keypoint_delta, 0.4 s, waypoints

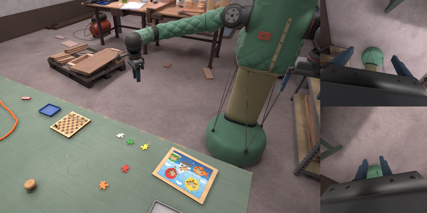R -129 541 911, 0 100 0, -49 0 87, 34. L 524 402 578, 0 100 0, -89 0 45, 110. Camera 637, 0 63 77, 100 0 0

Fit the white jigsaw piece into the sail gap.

R480504342480501492517501505 L500500500
